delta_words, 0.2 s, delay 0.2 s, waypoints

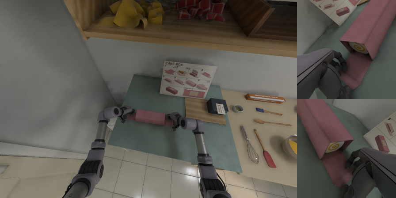R 192 789 285, 1 100 -5, -34 5 94, 22, tips 10 19 109, 23 68 107, 5 44 75, -11 40 67, -27 38 60. L -162 789 340, -2 100 -4, -61 -4 -79, 22, tips 10 -19 109, 23 -68 108, 5 -44 74, -11 -40 66, -27 -38 60. Base. Head 0 57. Camera 787, 0 84 54, 100 0 0

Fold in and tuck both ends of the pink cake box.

R left 6 down 4 near 2 tipnear 6 cw 2 open 1t509503499i501510505m500500499r500500500l500500500 L right 5 down 1 near 4 tipnear 6 ccw 2 tipleft 2 open 1t509497499i501491504m500500500r500500500l500500499 B500500500 E497505
